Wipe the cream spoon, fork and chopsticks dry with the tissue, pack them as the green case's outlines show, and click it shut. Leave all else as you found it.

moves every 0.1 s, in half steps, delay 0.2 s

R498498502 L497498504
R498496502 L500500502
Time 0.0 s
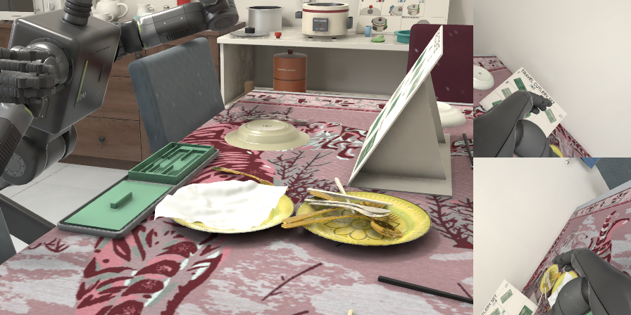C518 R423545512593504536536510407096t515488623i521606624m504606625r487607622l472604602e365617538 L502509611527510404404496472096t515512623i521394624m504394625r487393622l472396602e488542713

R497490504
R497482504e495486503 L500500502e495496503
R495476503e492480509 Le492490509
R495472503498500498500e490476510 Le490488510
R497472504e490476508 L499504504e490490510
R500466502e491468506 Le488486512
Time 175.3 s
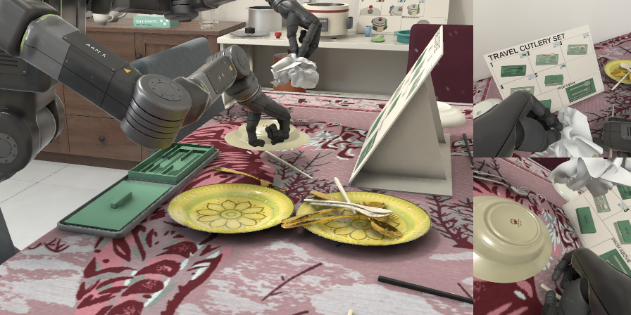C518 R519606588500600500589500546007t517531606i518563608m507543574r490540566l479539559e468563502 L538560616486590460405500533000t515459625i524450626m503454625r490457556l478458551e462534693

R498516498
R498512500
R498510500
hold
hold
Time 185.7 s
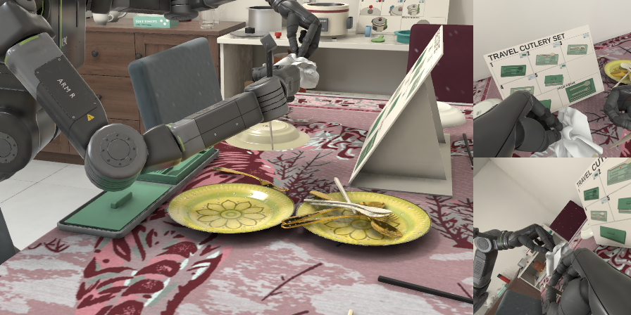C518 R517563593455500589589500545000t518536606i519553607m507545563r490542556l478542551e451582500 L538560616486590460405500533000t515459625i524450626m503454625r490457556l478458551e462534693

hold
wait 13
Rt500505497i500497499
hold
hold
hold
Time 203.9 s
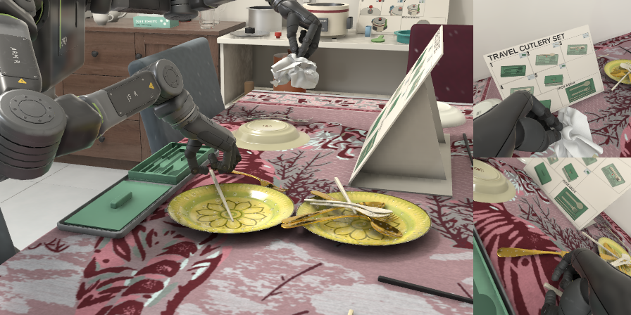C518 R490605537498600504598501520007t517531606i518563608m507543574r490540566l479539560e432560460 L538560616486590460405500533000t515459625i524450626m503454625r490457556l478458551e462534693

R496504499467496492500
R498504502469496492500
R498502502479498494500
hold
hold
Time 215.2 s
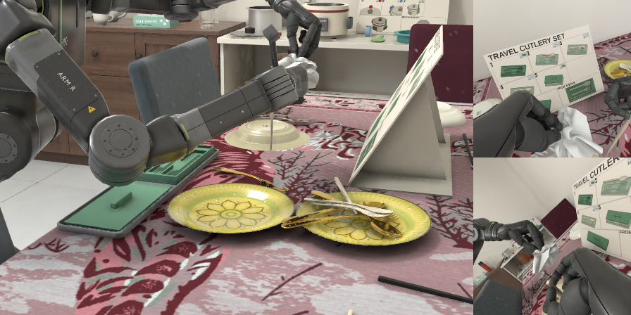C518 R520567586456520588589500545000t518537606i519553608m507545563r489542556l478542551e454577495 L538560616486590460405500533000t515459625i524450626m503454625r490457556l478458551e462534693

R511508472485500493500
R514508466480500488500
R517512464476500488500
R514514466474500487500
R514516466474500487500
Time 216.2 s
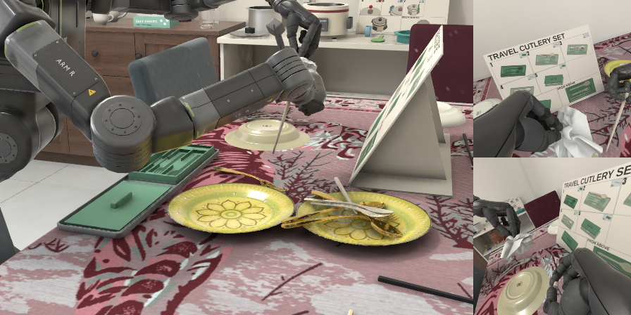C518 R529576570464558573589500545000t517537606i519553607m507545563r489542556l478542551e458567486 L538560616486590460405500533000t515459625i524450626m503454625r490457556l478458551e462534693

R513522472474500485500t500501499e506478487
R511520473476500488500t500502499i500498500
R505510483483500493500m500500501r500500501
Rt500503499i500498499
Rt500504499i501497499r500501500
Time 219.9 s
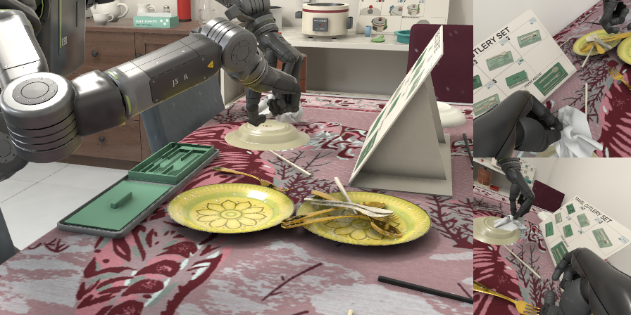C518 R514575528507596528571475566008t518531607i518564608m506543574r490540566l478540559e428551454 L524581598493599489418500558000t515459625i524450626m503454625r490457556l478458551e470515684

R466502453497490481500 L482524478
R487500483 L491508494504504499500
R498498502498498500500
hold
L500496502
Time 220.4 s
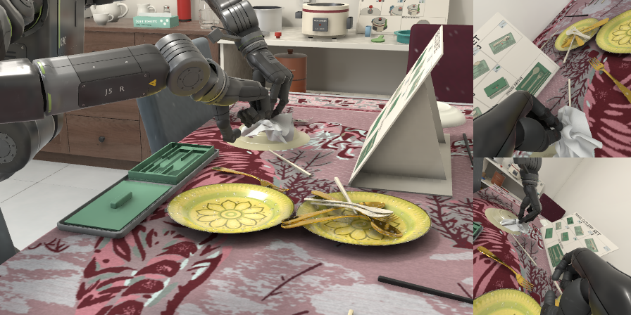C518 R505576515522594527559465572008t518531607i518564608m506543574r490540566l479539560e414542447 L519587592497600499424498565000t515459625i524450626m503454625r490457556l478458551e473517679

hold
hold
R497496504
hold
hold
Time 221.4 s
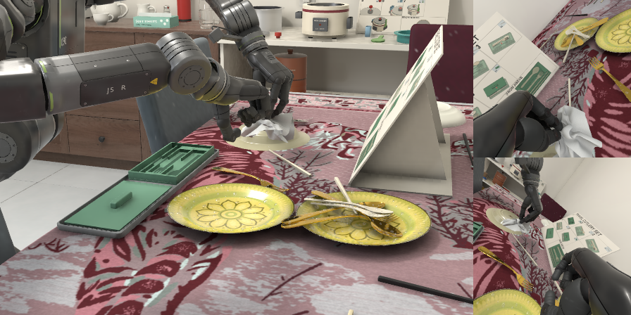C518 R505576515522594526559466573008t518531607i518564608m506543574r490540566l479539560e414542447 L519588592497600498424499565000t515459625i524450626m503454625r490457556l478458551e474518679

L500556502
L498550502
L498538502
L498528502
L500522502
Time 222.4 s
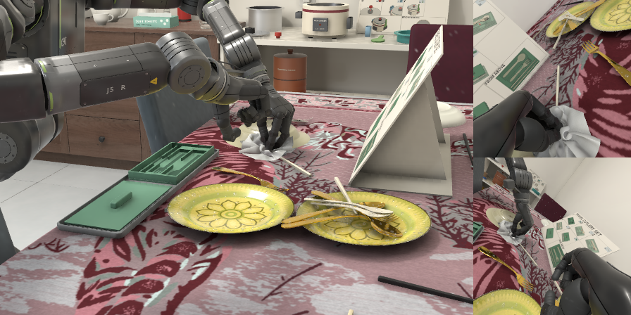C518 R505576515522594526559466573008t518531607i518564608m506543574r490540566l479539560e414542447 L520606590495600497424498565000t515459625i524450626m503454625r490457556l478458551e477528674

L516500468496500509500e517496462
L516500468494500511500e515502464
L516500468494500513500
L518502469494500513500
L516502468494500511500
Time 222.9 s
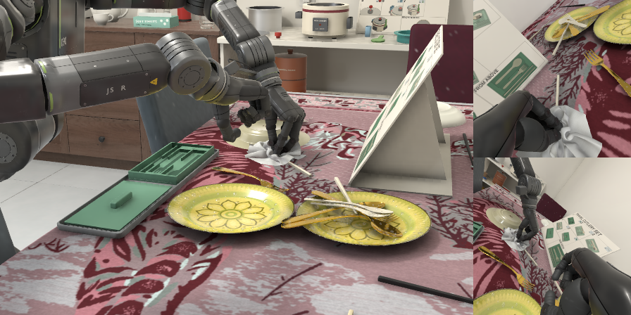C518 R505576515522594526559466573008t518531607i518564608m506543574r490540566l479539560e414542447 L525606581486599494424493565000t515459625i524450626m503454625r490457556l478458551e480528665

L514502468497500508500
L514502468
L514502466
L512502466
L512502466
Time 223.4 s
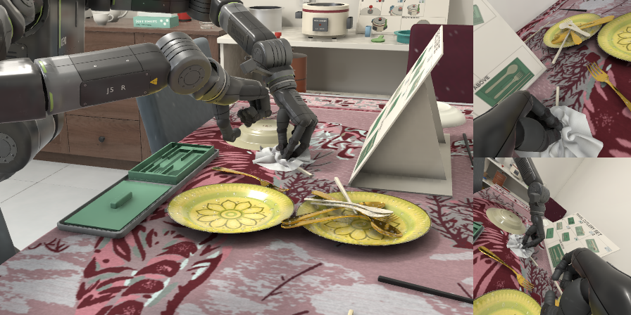C518 R505576515522594526559466573008t518531607i518564608m506543574r490540566l479539560e414542447 L529606572479597491425490565000t515459625i524450626m503454625r490457556l478458551e483531656

L512502466
L512502468
L512500468e505504460
L512502466e503504458
L514502466
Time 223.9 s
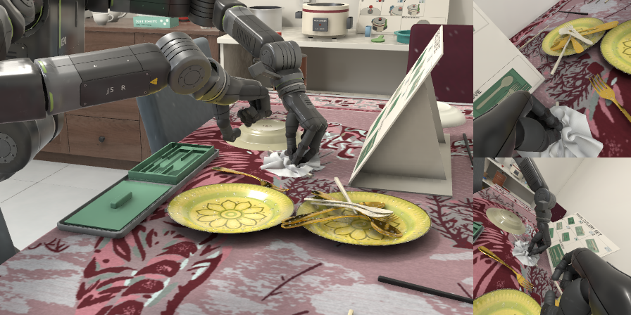C518 R505576515522594526559466573008t518531607i518564608m506543574r490540566l479539560e414542447 L533605563479597491425490565000t515459625i524450626m503454625r490457556l478458551e484533646

L512502466
L512502468
L509502473
L505502483
L498502500
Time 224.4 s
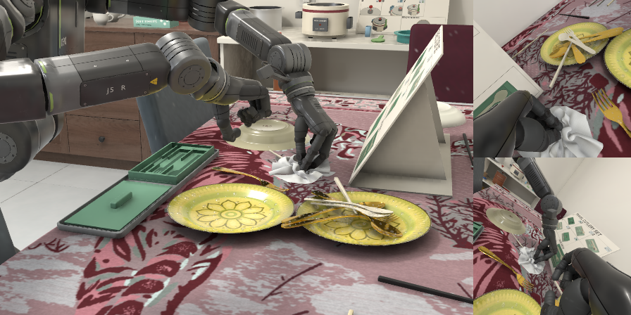C518 R505576515522594526559466573008t518531607i518564608m506543574r490540566l479539560e414542447 L537605554479597491425490565000t515459625i524450626m503454625r490457556l478458551e485535635

L491502517
L484502532
L481502537
L481502539
L483502538e497488540
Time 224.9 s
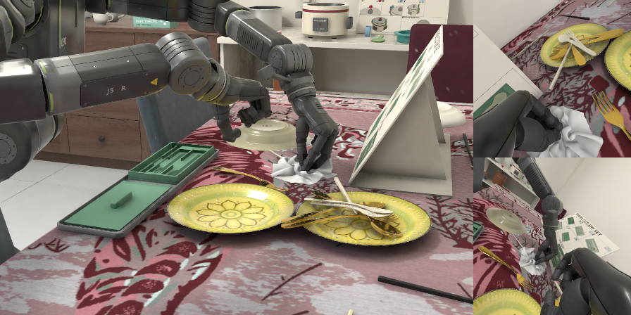C518 R505576515522594526559466573008t518531607i518564608m506543574r490540566l479539560e414542447 L536605556480597491425490565000t515459625i524450626m503454625r490457556l478458551e485534641

L483502540e497488538
L481502539e497492538
Re500494498 L481502539e495494538
L481504539e494494535
L481504539
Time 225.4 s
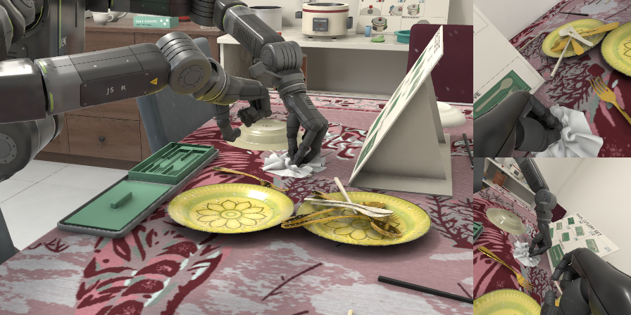C518 R505576515522594526559466573008t518531607i518564608m506543574r490540566l479539560e414542447 L532605565480598491425491565000t515459625i524450626m503454625r490457556l478458551e484531651

L481504539
L483504538
L481504539500500500500
L479504539503500494500
L477504539506500491500
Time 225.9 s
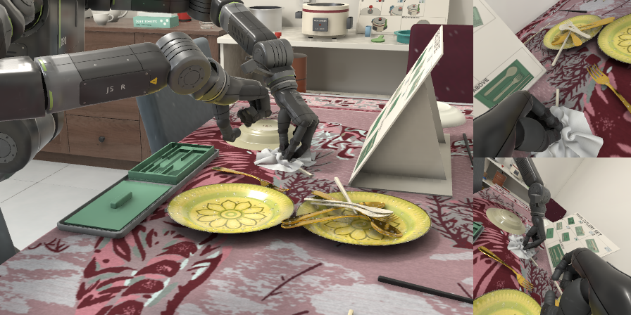C518 R505576515522594526559466573008t518531607i518564608m506543574r490540566l479539560e414542447 L528606574480597491424491565000t515459625i524450626m503454625r490457556l478458551e482530660

L477504537506500489500
L480504535506500487500
L486502524e495490517
hold
hold
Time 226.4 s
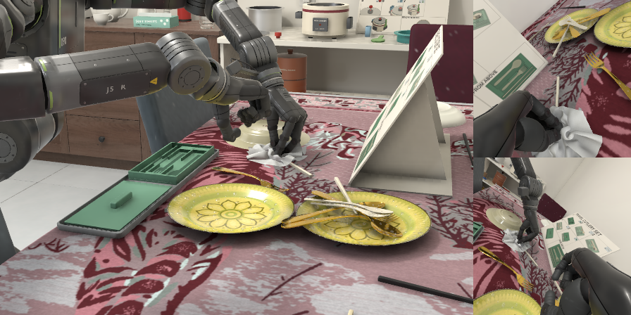C518 R505576515522594526559466573008t518531607i518564608m506543574r490540566l479539560e414542447 L524606583489599495424496565000t515459625i524450626m503454625r490457556l478458551e479527668

L497502504
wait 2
L497502506
L491502517503500496500
L483504529503500492500
L479504537503500492500
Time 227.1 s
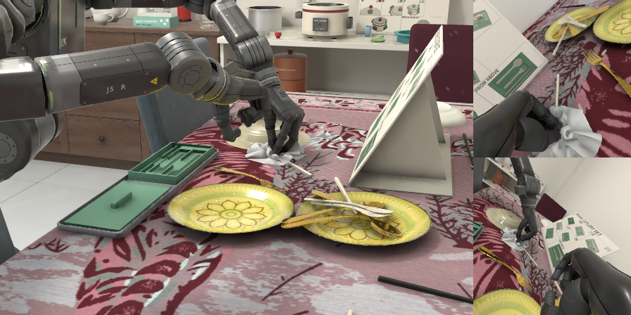C518 R505576515522594526559466573008t518531607i518564608m506543574r490540566l479539560e414542447 L523606583490599495424495565000t515459625i524450626m503454625r490457556l478458551e479526669

L479504539503500492500
L484504532503500494500
L488504520
L498504502
L507502485499500504500
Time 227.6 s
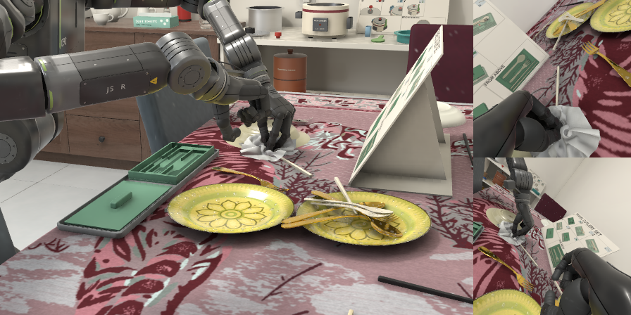C518 R505576515522594526559466573008t518531607i518564608m506543574r490540566l479539560e414542447 L520606591497600497424499565000t515459625i524450626m503454625r490457556l478458551e476527676

L511502473497500508500
L514500468496500509500e517494464
L516500466496500509500e517494462
L518500469496500511500e517500460
L517500471494500511500e514506466
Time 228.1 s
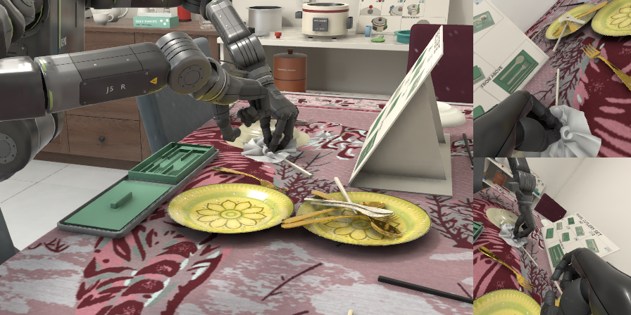C518 R505576515522594526559466573008t518531607i518564608m506543574r490540566l479539560e414542447 L522606586491600496424496565000t515459625i524450626m503454625r490457556l478458551e479526669

L518500469494500513500
L516502468494500511500
L516502468494500509500
L514502468497500506500
L512502466
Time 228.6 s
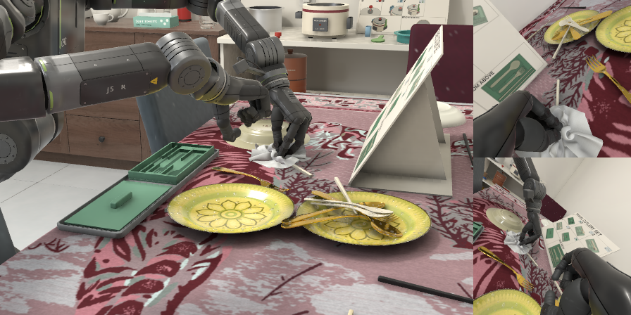C518 R505576515522594526559466573008t518531607i518564608m506543574r490540566l479539560e414542447 L527606577481598492424491565000t515459625i524450626m503454625r490457556l478458551e482528660

L512502466
L514502466
L512502468
L512500468
L512500468e505506458
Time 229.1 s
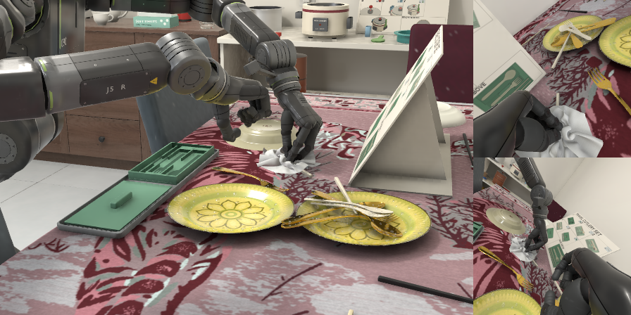C518 R505576515522594526559466573008t518531607i518564608m506543574r490540566l479539560e414542447 L531605568480598491425490565000t515459625i524450626m503454625r490457556l478458551e484531651

L514502466e504506456
L512502466
L512502466
L512502466
L512502468
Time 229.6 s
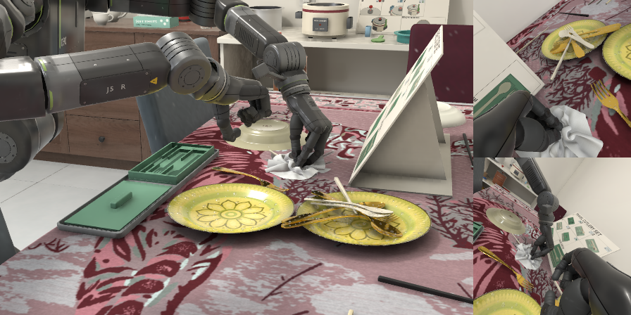C518 R505576515522594526559466573008t518531607i518564608m506543574r490540566l479539560e414542447 L535605559480598491425490565000t515459625i524450626m503454625r490457556l478458551e485532641

L509502475
L505500485
L501490492
L498476500
L498458502
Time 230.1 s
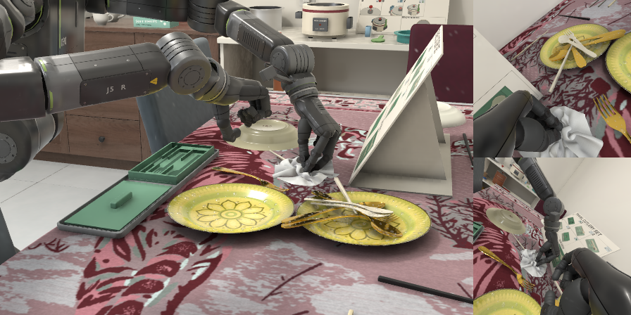C518 R505576515522594526559466573008t518531607i518564608m506543574r490540566l479539560e414542447 L538605552480598491425490565000t515459625i524450626m503454625r490457556l478458551e485534634

L497446504
L498428502e505456507
L498414502e503448507
L499406508e502448513
L498408520498498502500e500452522
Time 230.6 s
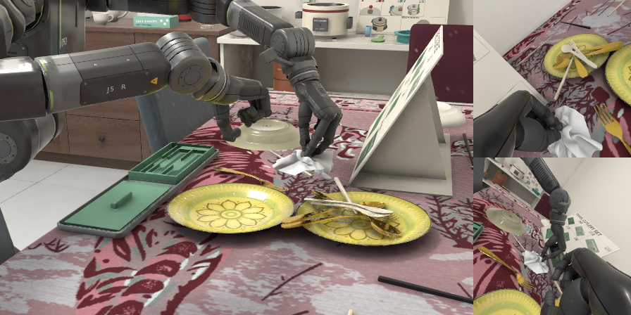C518 R505576515522594526559466573008t518531607i518564608m506543574r490540566l479539560e414542447 L538592552480598491425491565000t515459625i524450626m503454625r490457556l478458551e485525636

L498426546495492503500e497462548
L499444571491488503500e491468576
L498464591489484502500e485478593
L498468601487482502500e478486602
L497472605487482502500e472490599
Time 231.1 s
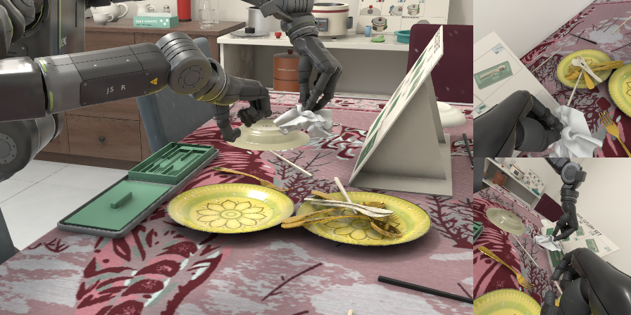C518 R505576515522594526559466573008t518531607i518564608m506543574r490540566l479539560e414542447 L538573563480597486421492560000t515459625i524450626m503454625r490457556l478458551e484514652

L497472605487484502500
L497474605489484502500
L497474605489482502500
L497472607487482502500e451498583
L497474605487482502500
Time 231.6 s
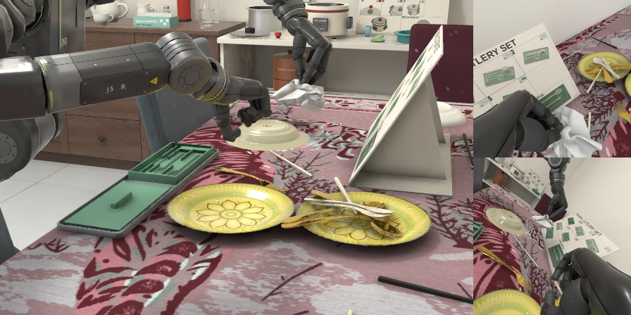C518 R505576515522594526559466573008t518531607i518564608m506543574r490540566l479539560e414542447 L538566589482594472412497547000t515459625i524450626m503454625r490457556l478458551e474513678

L497474605489484502500
L497476597489484502500
L499484563
L498494522
hold
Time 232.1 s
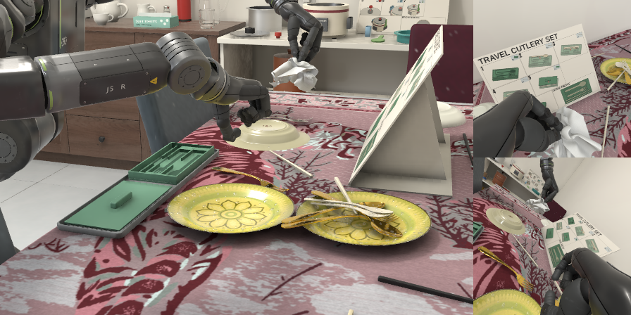C518 R505576515522594526559466573008t518531607i518564608m506543574r490540566l479539560e414542447 L538560615487591460406501533000t515459625i524450626m503454625r490457556l478458551e461515695

hold
hold
hold
hold
hold
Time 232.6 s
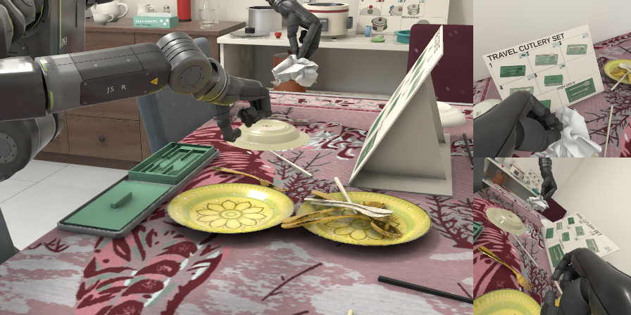C518 R505576515522594526559466573008t518531607i518564608m506543574r490540566l479539560e414542447 L538560616486591460406500533000t515459625i524450626m503454625r490457556l478458551e461515695

hold
hold
hold
hold
hold
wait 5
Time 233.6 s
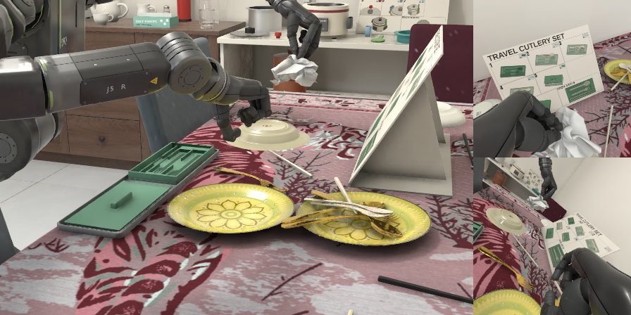C518 R505576515522594526559466573008t518531607i518564608m506543574r490540566l479539560e414542447 L538560616486591460406500533000t515459625i524450626m503454625r490457556l478458551e461515695

hold
hold
hold
hold
hold
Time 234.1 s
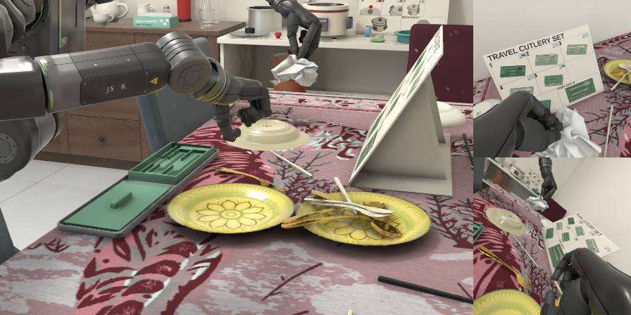C518 R505576515522594526559466573008t518531607i518564608m506543574r490540566l479539560e414542447 L538560616486591460406500533000t515459625i524450626m503454625r490457556l478458551e461515695

hold
hold
hold
hold
hold
hold
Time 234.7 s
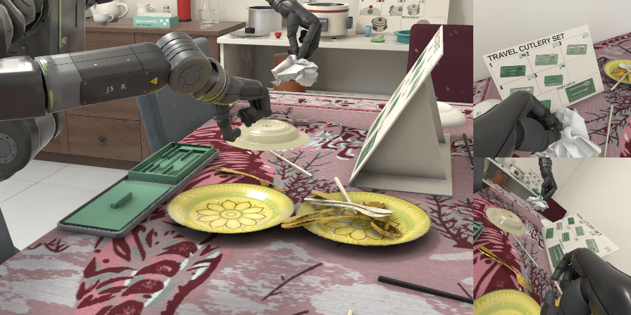C518 R505576515522594526559466573008t518531607i518564608m506543574r490540566l479539560e414542447 L538560616486591460406500533000t515459625i524450626m503454625r490457556l478458551e461515695

hold
hold
hold
hold
hold
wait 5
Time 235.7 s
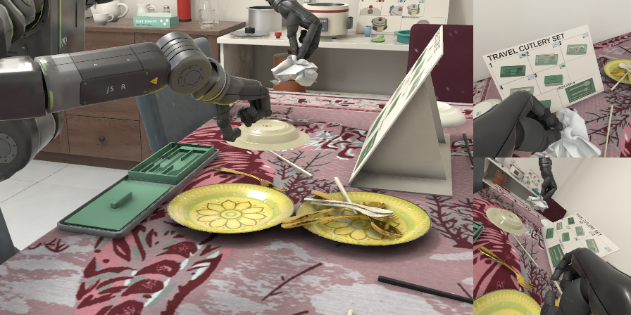C518 R505576515522594526559466573008t518531607i518564608m506543574r490540566l479539560e414542447 L538560616486591460406500533000t515459625i524450626m503454625r490457556l478458551e461515695

hold
hold
hold
hold
hold
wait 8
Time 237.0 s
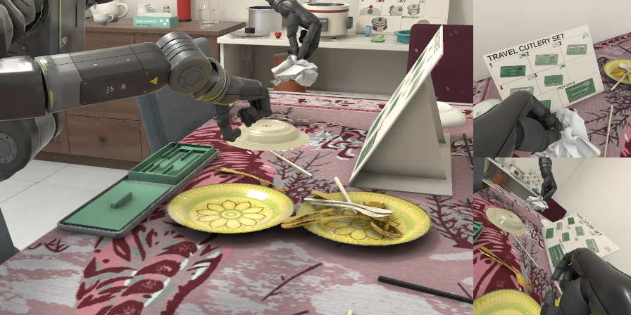C518 R505576515522594526559466573008t518531607i518564608m506543574r490540566l479539560e414542447 L538560616486591460406500533000t515459625i524450626m503454625r490457556l478458551e461515695

hold
hold
hold
hold
hold
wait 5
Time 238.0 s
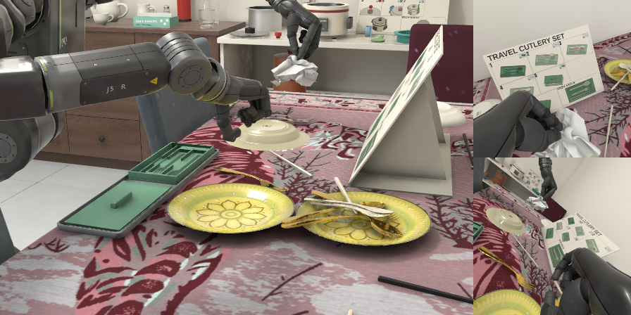C518 R505576515522594526559466573008t518531607i518564608m506543574r490540566l479539560e414542447 L538560616486591460406500533000t515459625i524450626m503454625r490457556l478458551e461515695

hold
hold
hold
hold
hold
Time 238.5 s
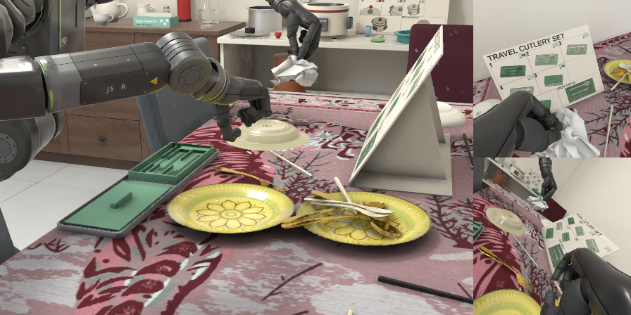C518 R505576515522594526559466573008t518531607i518564608m506543574r490540566l479539560e414542447 L538560616486591460406500533000t515459625i524450626m503454625r490457556l478458551e461515695

hold
hold
hold
hold
hold
